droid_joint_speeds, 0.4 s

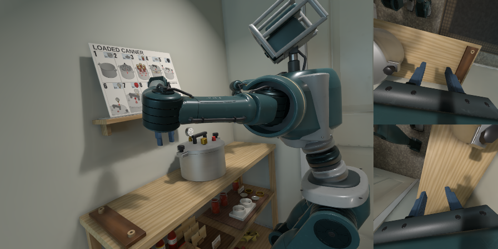R joints 125 60 -114 114 -71 90 -70, 397 -270 234, -1 0 -100, 87 50 -1, 46. L joints 103 69 -85 111 -78 106 -136, 397 327 253, -1 0 -100, 0 100 0, 48. Torso joints 372. Base. Camera -151 789 397, 68 -73 -13, -74 -67 -12

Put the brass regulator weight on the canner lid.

done
